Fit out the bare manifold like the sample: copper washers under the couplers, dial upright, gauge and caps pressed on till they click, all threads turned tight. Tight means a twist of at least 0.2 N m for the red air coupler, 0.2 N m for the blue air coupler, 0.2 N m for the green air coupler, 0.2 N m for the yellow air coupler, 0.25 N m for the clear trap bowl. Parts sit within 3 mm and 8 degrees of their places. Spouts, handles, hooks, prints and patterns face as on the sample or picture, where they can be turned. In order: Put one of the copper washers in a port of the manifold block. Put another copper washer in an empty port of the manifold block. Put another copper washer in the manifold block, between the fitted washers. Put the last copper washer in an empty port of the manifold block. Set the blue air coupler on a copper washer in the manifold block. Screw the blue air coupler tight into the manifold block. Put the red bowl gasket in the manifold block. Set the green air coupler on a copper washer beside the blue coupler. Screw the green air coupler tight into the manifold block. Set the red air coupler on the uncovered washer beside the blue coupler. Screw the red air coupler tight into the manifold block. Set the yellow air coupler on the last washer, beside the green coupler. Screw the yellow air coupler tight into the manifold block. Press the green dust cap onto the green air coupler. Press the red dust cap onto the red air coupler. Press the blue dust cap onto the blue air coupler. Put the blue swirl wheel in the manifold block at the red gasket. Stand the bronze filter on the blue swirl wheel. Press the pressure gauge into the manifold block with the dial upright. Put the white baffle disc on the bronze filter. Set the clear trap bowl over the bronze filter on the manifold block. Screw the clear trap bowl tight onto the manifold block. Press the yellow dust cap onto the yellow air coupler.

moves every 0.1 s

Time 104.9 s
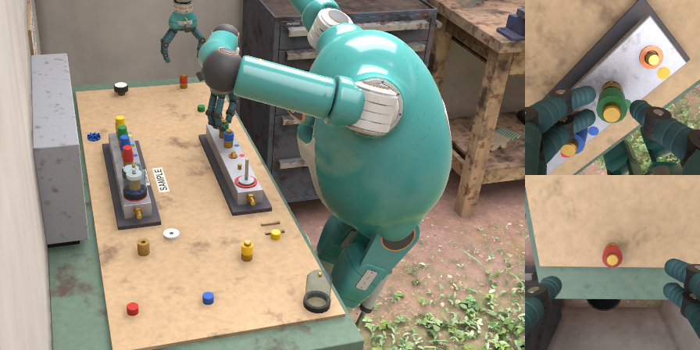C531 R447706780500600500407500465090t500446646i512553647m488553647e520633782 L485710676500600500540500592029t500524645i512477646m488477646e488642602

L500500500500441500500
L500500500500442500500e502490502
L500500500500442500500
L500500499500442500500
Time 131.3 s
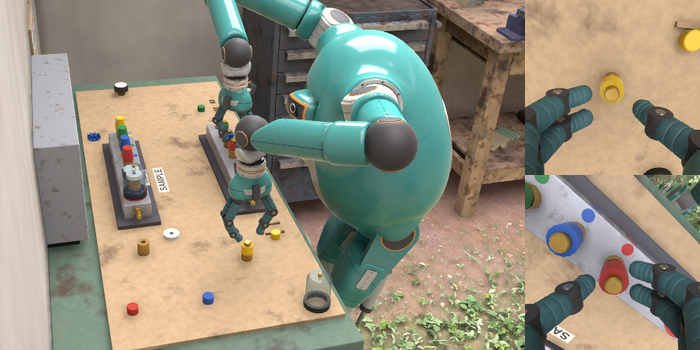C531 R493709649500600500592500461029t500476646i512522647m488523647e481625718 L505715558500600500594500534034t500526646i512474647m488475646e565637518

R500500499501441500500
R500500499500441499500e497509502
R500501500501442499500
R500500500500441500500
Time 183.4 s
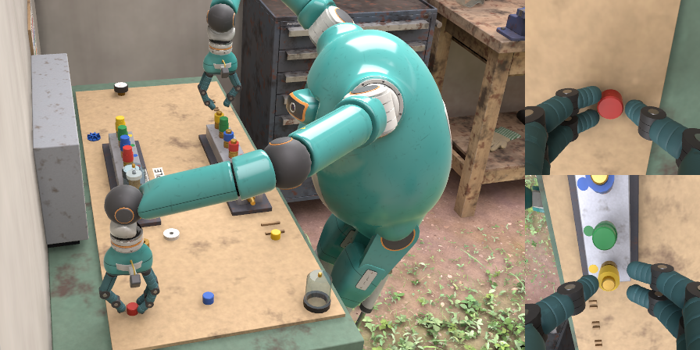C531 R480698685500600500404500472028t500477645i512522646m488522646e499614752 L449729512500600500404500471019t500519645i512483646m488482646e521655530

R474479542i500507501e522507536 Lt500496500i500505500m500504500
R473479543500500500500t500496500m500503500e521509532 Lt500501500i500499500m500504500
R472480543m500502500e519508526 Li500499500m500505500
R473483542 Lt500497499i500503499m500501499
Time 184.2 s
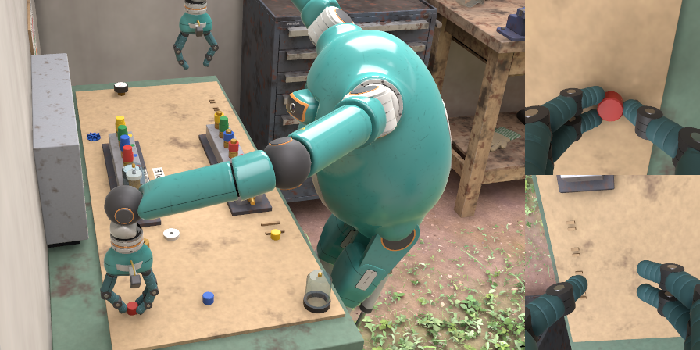C531 R462686718500600500404500472043t500469645i512529647m488529647e514620772 L449730512500600500404500471015t500517645i512485647m488484646e521655529

R498501502 Lt500495498i500505498
R500500500500500500500 Lm500504499
Lt500494497
L500499500t500494498i500505499
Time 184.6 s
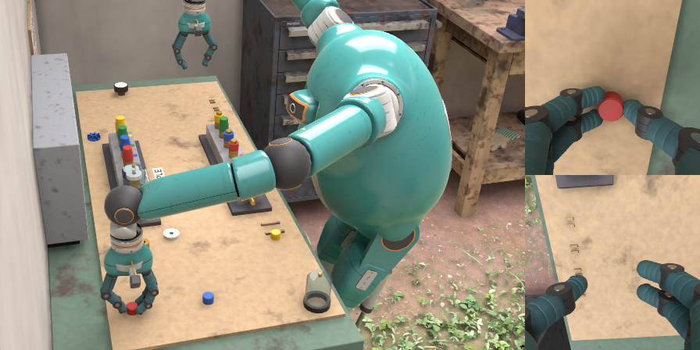C531 R461686719500600500404500472043t500469645i512529647m488529647e514621772 L449730512500600500404500471015t500517645i512485646m488485646e521655529

L501492502
L502484508
L506481524
L511482540
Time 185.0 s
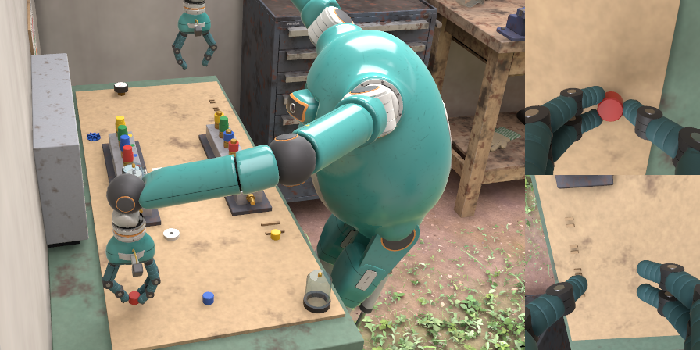C531 R461686719500600500404500472043t500469645i512529647m488529647e514621772 L451724517500600500404500471015t500517645i512485647m488484646e524651528

L514484551
L515485556t500493498i500507498m500505499
L515487557500500499500i500507497m500506498e510486498
L515488557t500492497i500508497e504487501
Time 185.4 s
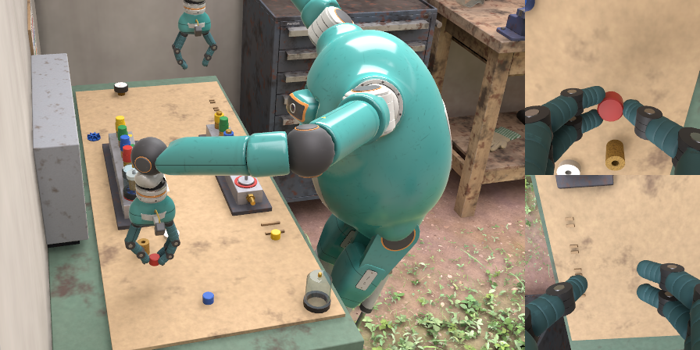C531 R461686719500600500404500472043t500469645i512529647m488529647e514621772 L458717540499600499404499471014t500517645i512486647m488485647e530645525

L515488558m500506498
L515488558i500507498
L515490558
L515488558
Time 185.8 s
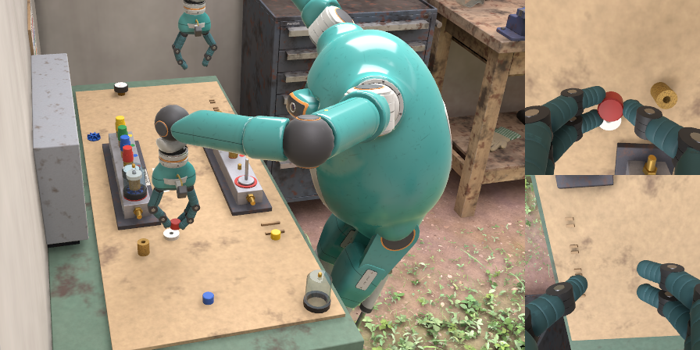C531 R461686719500600500404500472043t500469645i512529647m488529647e514620772 L466712565500600500404500471014t500517645i512486647m488485646e529641527

R500500500 L515488557
L515488557e480490514
L515488557
L515488558
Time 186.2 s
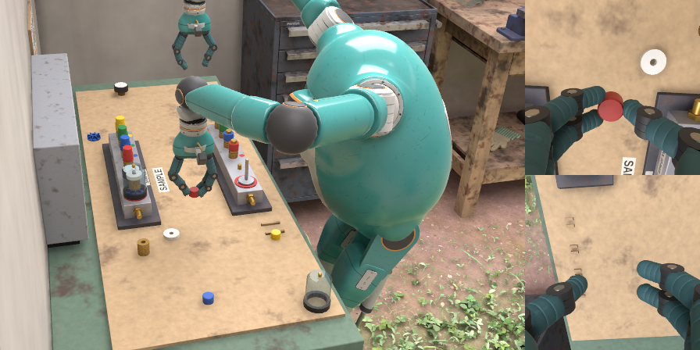C531 R461686719500600500404500472043t500469645i512529647m488529647e514621772 L474707590500600500404500471014t500517645i512486647m488485646e521638533

L514488557
L514489557500500500500
L514488557
L515489558e470488538
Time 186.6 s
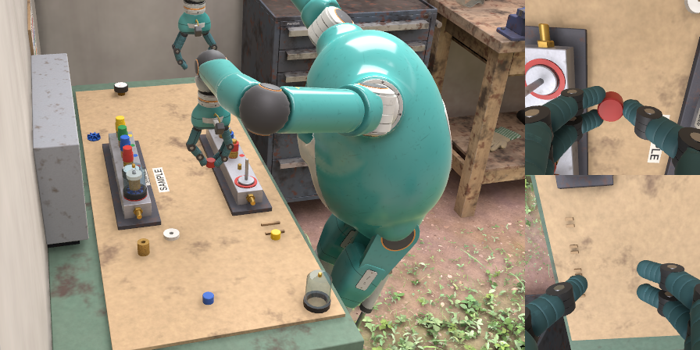C531 R461686719500600500404500472043t500469645i512529647m488529647e514621772 L481702614500600500404499471014t500517645i512486647m488485646e508635545

L515490558e471488542
L514492557e473489545
L513496553
L512499547
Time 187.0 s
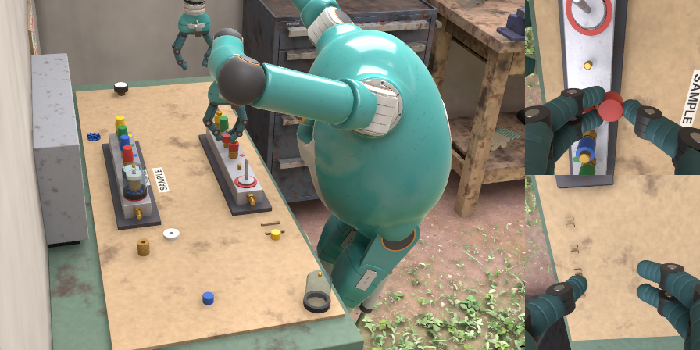C531 R461686719500600500404500472043t500469645i512529647m488529647e514621772 L489698639500600500404500471014t500517645i512486647m488485646e497630565

L509506534
L506512521
L502510509
hold
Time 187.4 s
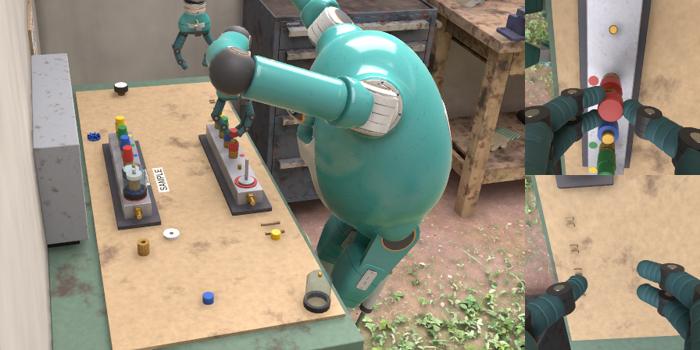C531 R461686719500600500404500472043t500469645i512529647m488529647e514621772 L492702649500600500404500471014t500517645i512486647m488485646e493631576

hold
hold
L501505500
L501510500
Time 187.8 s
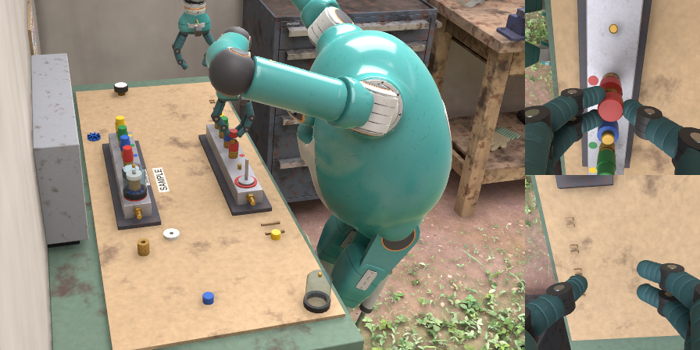C531 R461686719500600500404500472043t500469645i512529647m488529647e514621772 L492703649500600500404500471014t500517645i512486647m488485646e493631575

L500511499
L500509499
L500505500
hold
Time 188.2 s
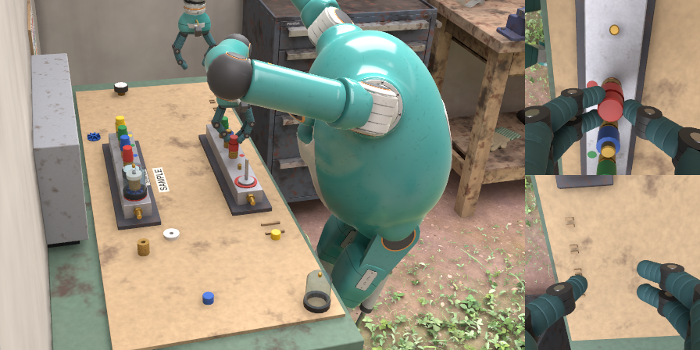C531 R461686719500600500404500472043t500469645i512529647m488529647e514621772 L492706649500600500404500471014t500517645i512486647m488485646e493633575

hold
Lt500488496i500511496m500509497
L500501500t500476488i500521490m500519492
L500503500t500464476i500531482m500529484
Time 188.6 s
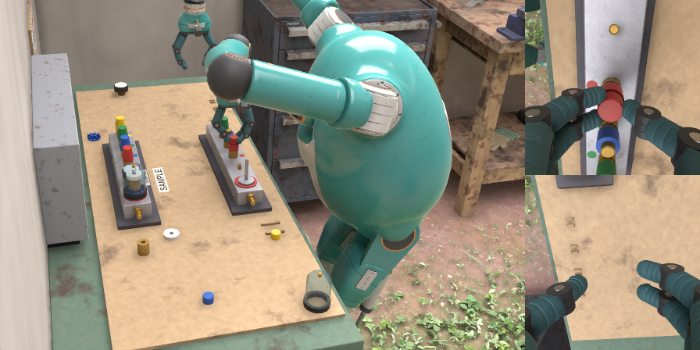C531 R461686719500600500404500472043t500469645i512529647m488529647e514621772 L492707649500600500404500471012t500515645i512487646m488486646e493633575

L500506500t500462473i500533480m500532482
L500508500t500462474i500532482
L500510500t500463475
L500512500
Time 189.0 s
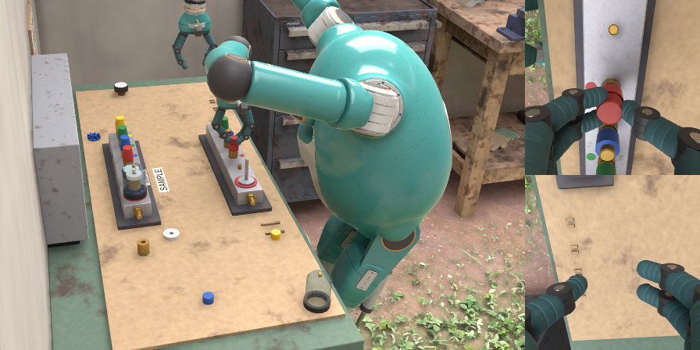C531 R461686719500600500404500472043t500469645i512529647m488529647e514621772 L492707649500600501404500471010t500514644i512488645m488485646e492634575

L500514501i500531483
L500514501
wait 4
L500509501
L500505501
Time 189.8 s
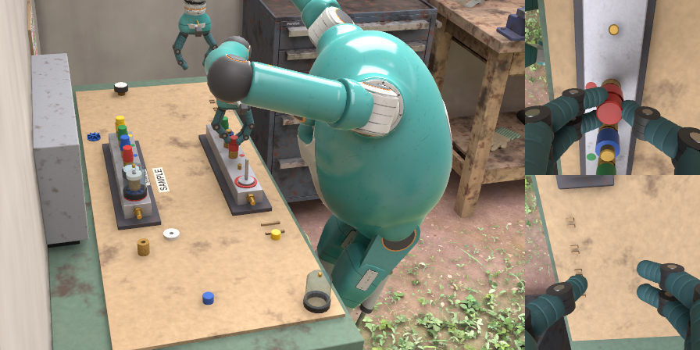C531 R461686719500600500404500472043t500469645i512529647m488529647e514621772 L492708649500600501404500471010t500514644i512488645m488486645e492634575

L500501501
L500498501
L500498501
hold
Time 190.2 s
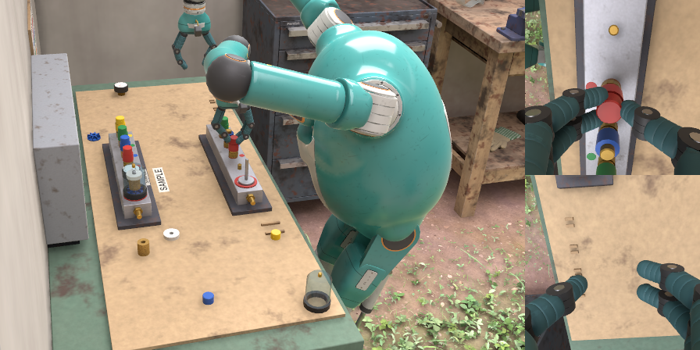C531 R461686719500600500404500472043t500469645i512529647m488529647e514621772 L492707649500600500404500471010t500514644i512488646m488485646e492634575

hold
hold
Lt500470483i500524488m500525488
Lt500489496i500509497m500509497
Lt500501500i500499500m500499500
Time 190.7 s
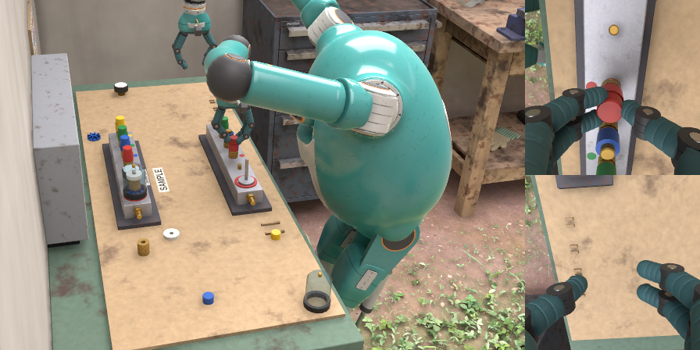C531 R461686719500600500404500472043t500469645i512529647m488529647e514621772 L492707649500600500404500471012t500515645i512487646m488485646e492634575

Lt500502500i500498500m500498500
Lt500502499i500497499m500497499
Lt500503499i500497499m500496499
Lt500505500i500493500m500495500
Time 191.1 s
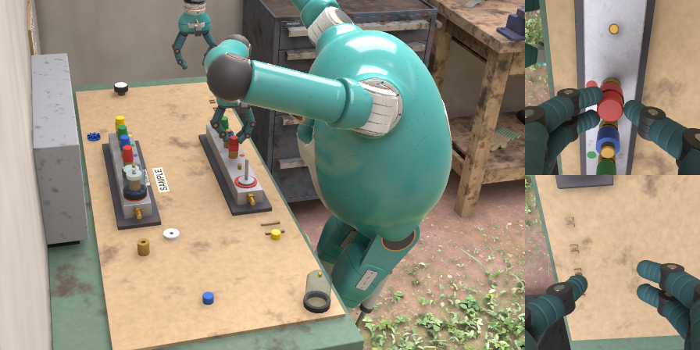C531 R461686719500600500404500472043t500469645i512529647m488529647e514621772 L492707649500600500404500471020t500519644i512483646m488481645e492634575

Lt500506501i500492500m500496501
Lt500503501i500495501
hold
L501499500t500502500i500499500m500498500
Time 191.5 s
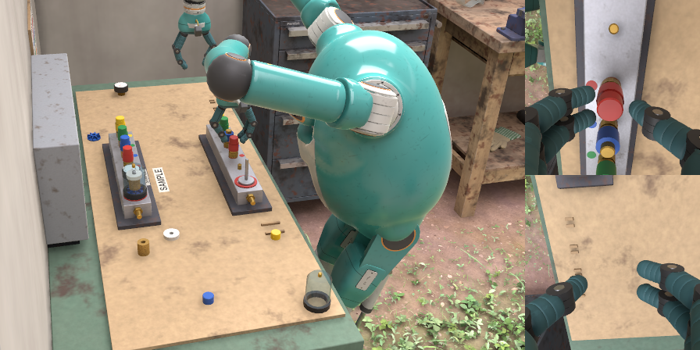C531 R461686719500600500404500472043t500469645i512529647m488529647e514621772 L492707649500600500404500471028t500523645i512477647m488478646e492634576

L501490499i500499500
L500479496
L500475480
L500478462
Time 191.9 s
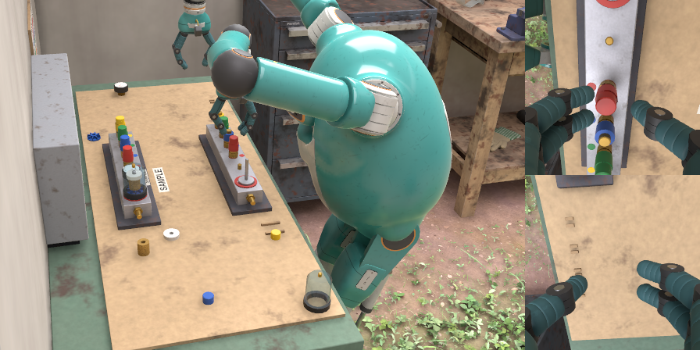C531 R461686719500600500404500472043t500469645i512529647m488529647e514621772 L492698643500600500404500471031t500525645i512476646m488476646e495630571

L500488449e526496453
L500499443e531501450
L500506442e534507450
L501510443e537509453
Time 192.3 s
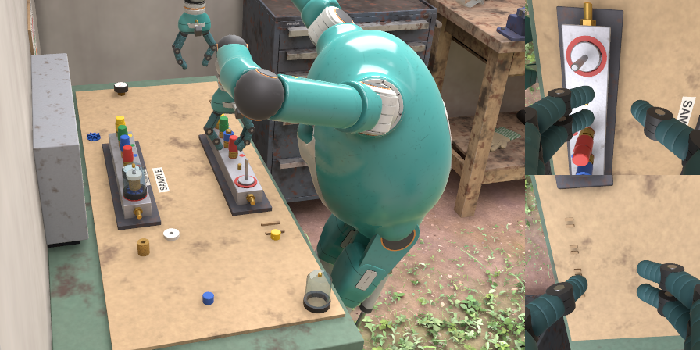C531 R461686719500600500404500472043t500469645i512529647m488529647e514620772 L491698619500600501404500471031t500525645i512476646m488476646e507630549

L501511442e540509458
L500511443e542510462
L500512443e544508467
L500512443
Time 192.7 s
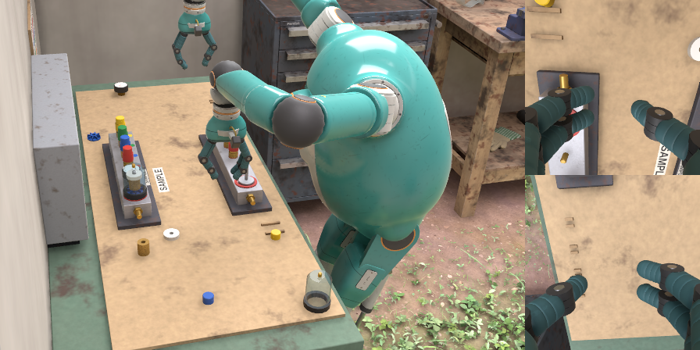C531 R461686719500600500404500472043t500469645i512529647m488529647e514621772 L490703594500600501404500471031t500525645i512476646m488476646e525634531

L500512443
L500512443
L500512443
L499512442
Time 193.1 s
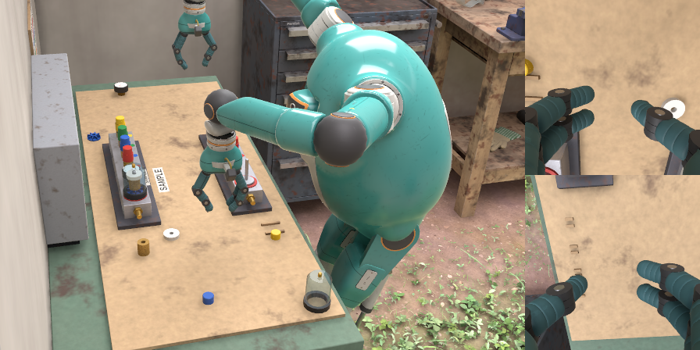C531 R461686719500600500404500472043t500469645i512529647m488529647e514621772 L488708568500600500404500471031t500525645i512476646m488476646e543637521

L499512443
L500512443
L500512443500500500500
L500513444
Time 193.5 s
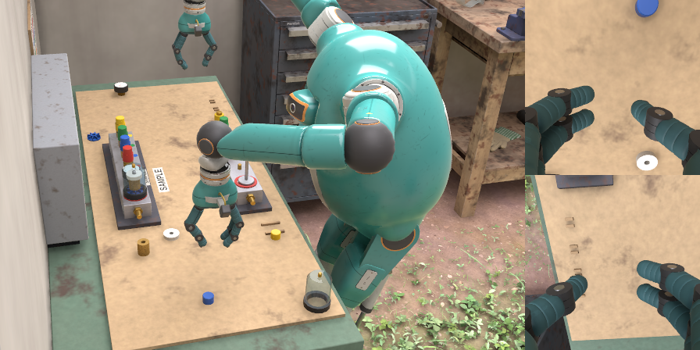C531 R461686719500600500404500472043t500469645i512529647m488529647e514621772 L487713543500600501404500471031t500525645i512476646m488476646e555638518

L500515445
L499516449
L499515461
L500513475
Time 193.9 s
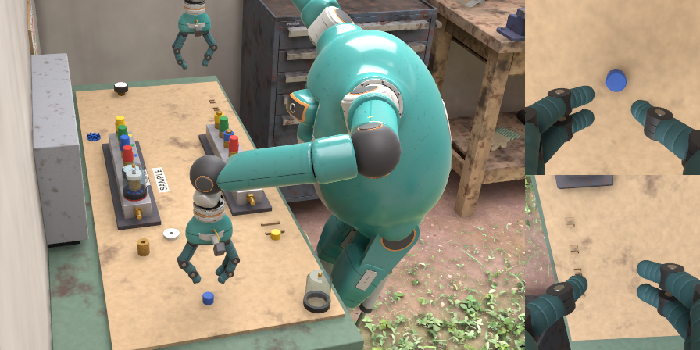C531 R461686719500600500404500472043t500469645i512529647m488529647e514621772 L486720524500600500404500471031t500525645i512476646m488476646e558640518

L500508489
L500503497
hold
hold
L499509501
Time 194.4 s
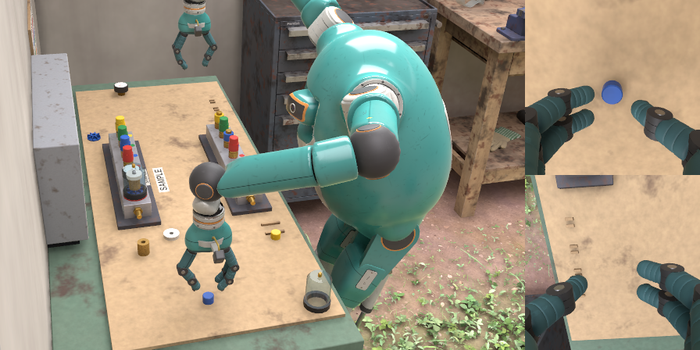C531 R461686719500600500404500472043t500469645i512529647m488529647e514621772 L486721522500600500404500471031t500525645i512476646m488476646e557640517

L498518500
L499520500e491502501
L499515500
L500507500
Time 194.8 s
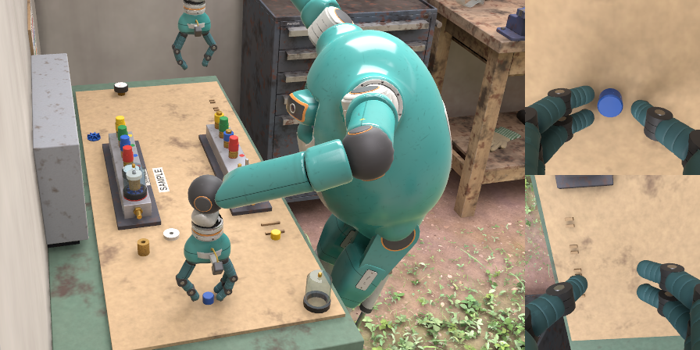C531 R461686719500600500404500472043t500469645i512529647m488529647e514621772 L485729522500600500404500471031t500525645i512476646m488476646e555641518

L501503500
hold
Lt500497500i500504500m500503500
Li500505500m500504500
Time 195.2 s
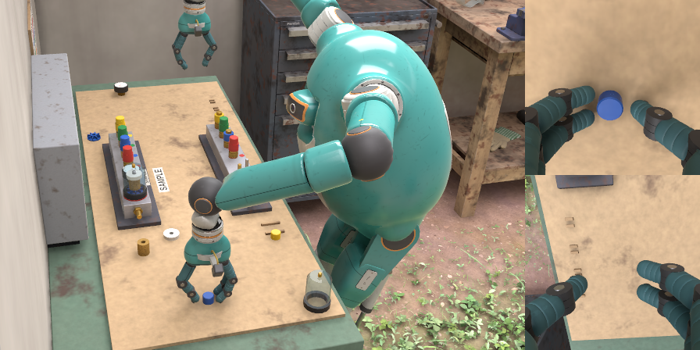C531 R461686719500600500404500472043t500469645i512529647m488529647e514621772 L486729522500600500404500471029t500524645i512478646m488477646e555641518

Lt500496500
Lt500496500i500505500m500504500
Li500505500m500504500
Lt500497500i500505500m500504500
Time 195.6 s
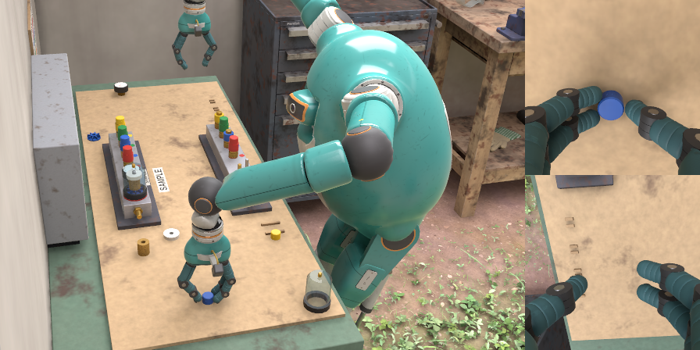C531 R461686719500600500404500472043t500469645i512529647m488529647e514621772 L486729522500600500404500471019t500519645i512484646m488482646e555641518

Lt500496500i500505500m500504500
Li500505500m500504500
Lt500502501i500499500m500504501
Lt500499500i500502499m500501500
